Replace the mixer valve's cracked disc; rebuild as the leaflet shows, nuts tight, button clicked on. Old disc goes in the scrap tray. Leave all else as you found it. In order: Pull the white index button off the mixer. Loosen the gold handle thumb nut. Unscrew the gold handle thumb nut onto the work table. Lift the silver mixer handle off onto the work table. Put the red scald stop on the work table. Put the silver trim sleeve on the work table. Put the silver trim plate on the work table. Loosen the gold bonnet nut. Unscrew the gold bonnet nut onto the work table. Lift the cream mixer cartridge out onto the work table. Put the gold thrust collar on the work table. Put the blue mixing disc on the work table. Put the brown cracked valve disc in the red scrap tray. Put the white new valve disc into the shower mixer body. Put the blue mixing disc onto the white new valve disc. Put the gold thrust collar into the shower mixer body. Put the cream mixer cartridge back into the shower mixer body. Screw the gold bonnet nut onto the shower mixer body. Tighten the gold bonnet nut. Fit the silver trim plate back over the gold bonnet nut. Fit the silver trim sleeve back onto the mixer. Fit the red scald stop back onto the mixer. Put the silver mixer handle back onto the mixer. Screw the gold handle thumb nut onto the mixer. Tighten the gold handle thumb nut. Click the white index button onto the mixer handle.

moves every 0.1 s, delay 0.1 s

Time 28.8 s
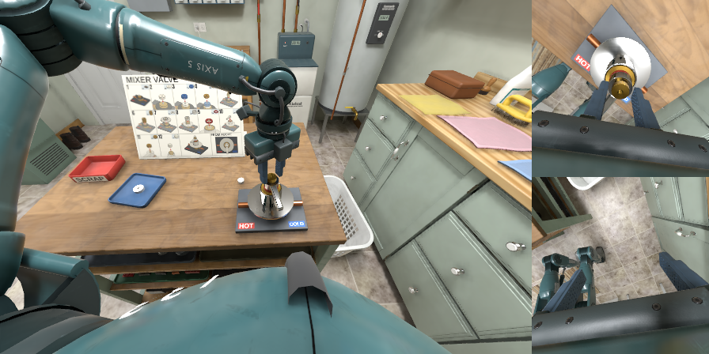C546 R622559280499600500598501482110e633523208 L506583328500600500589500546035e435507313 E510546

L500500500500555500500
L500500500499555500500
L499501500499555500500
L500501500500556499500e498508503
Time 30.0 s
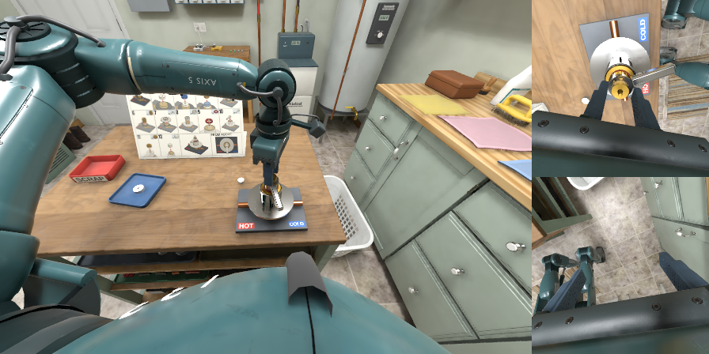C546 R622559280499600500598501482110e633523208 L506583328500600500457500410035e432520317 E510546

L500500500499555500500
L500500500500555500500
L500500500500555500500e499504501
L500500500499556500500
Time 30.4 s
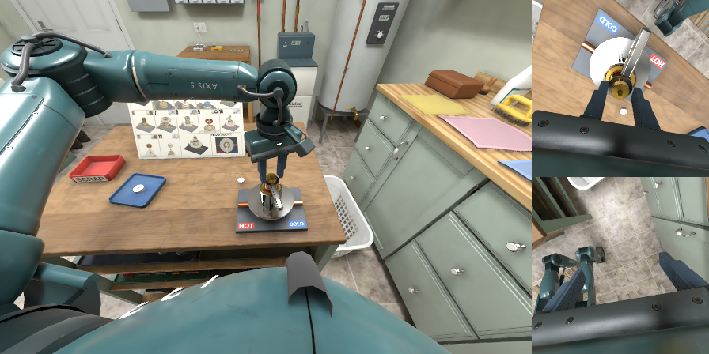C546 R622559280499600500598501482110e633523208 L506583328500600500404500471035e432524318 E510546

L500500500499556500500
L500501500499555499500
L500500500500555499500e498503500
L500500500500555500500
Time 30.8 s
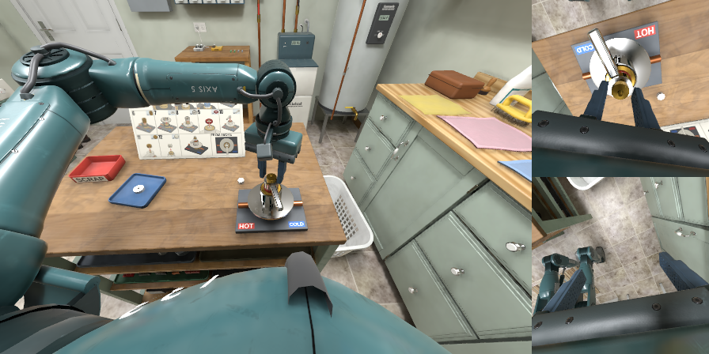C546 R622559280499600500598501482110e633523208 L506583328500600500414500551035e431527319 E510546

L500500500500552500500
L500500500499533500500
hold
hold
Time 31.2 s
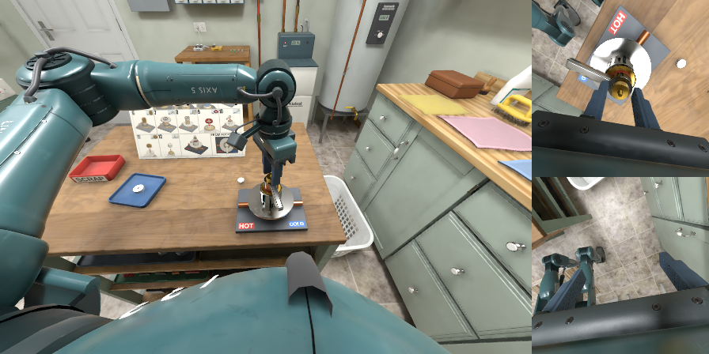C546 R622559280499600500598501482110e633523208 L506583328500600500459500591035e431528319 E510546

L500500500501500500464
hold
hold
hold
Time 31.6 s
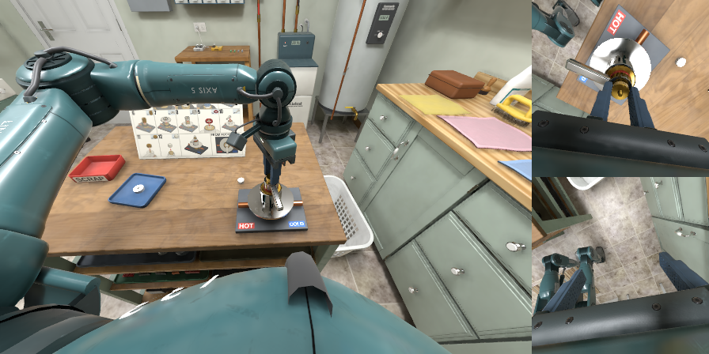C546 R622559280499600500598501482110e633523208 L506583328500600500459500591025e431528319 E510546

hold
L500502500
L500504500500496500500
L500504500500477500500
L500504500500456500500
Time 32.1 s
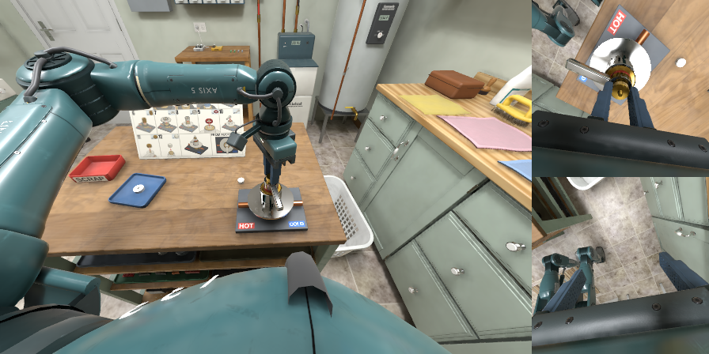C546 R622559280499600500598501482110e633523208 L506583328500600500457500590024e431528319 E510546

L500504500500446500500e501494499
L500504500500444501500
L500504500500444501500
L500504500500444501500
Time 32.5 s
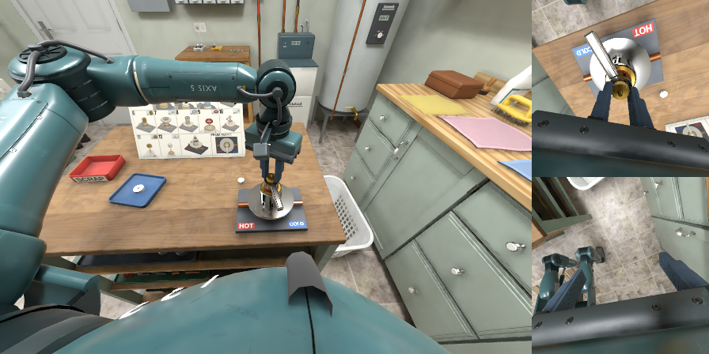C546 R622559280499600500598501482110e633523208 L506583328500600500408500539024e431526319 E510546

L499504500500443501500
L499504500500443501500e501493499
L499504500500444501500e502493499
L499504500500444501500e503494499
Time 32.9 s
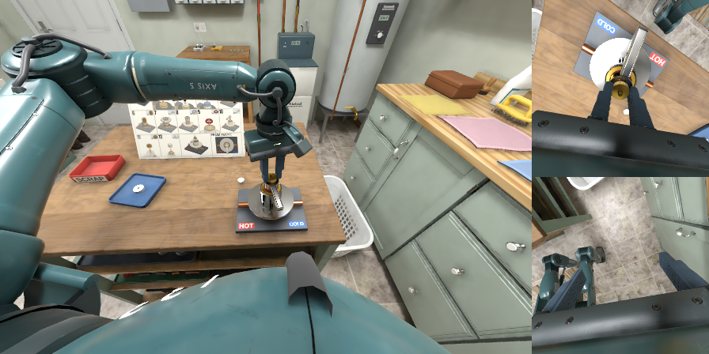C546 R622559280499600500598501482110e633523208 L506583328501600500410501457024e431524318 E510546

L499504500500444501500e502492498
L499504500500444501500e504494499
L499504500500444501500e503494499
L499504500500443501500
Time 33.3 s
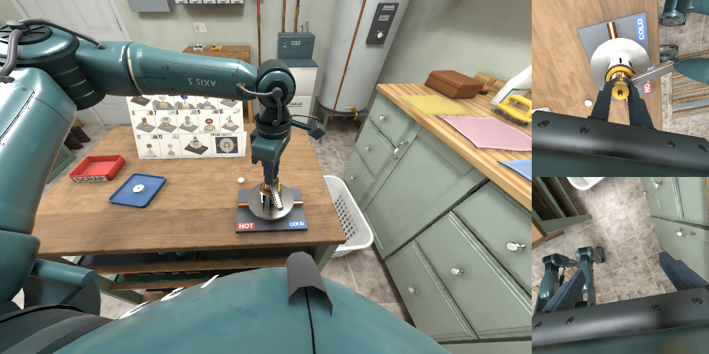C546 R622559280499600500598501482110e633523208 L506583328501600500470501405024e432520318 E510546

L499504500500443501500
L499504500500444501500
L499504500499444501500
L499504500499444501500e504490497
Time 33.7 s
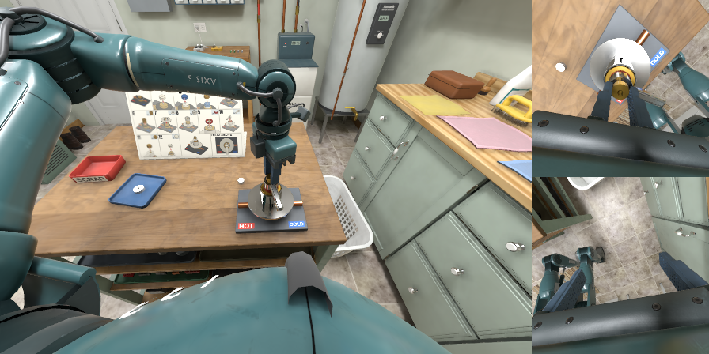C546 R622559280499600500598501482110e633523208 L506583328501600501551500414024e432517317 E510546

L499504500500444501500
L499504500500444501500
L499504500500444501500
L499504499500443501500
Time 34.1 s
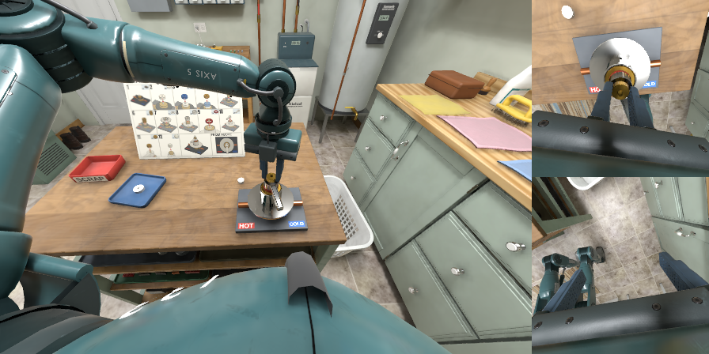C546 R622559280499600500598501482110e633523208 L506583328501600500598499480024e433513315 E510546

L499504499500443501500e506488496
L500504500500444501500e507487496
L500504500499444501500e507488496
L500504500499444501500
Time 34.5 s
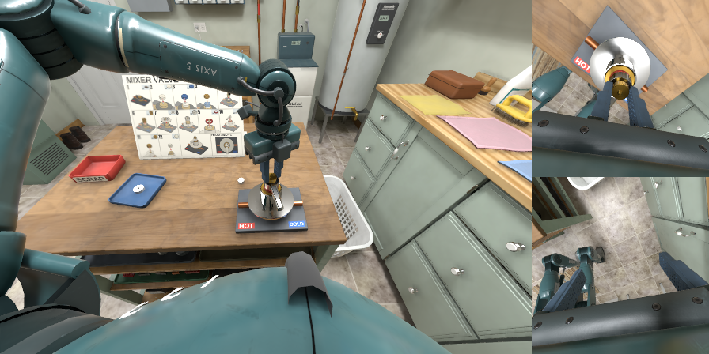C546 R622559280499600500598501482110e633523208 L506583328501600501581499559024e435508314 E510546

L500504500500444501500
L500504499500448501500
L500504500500467501500
hold
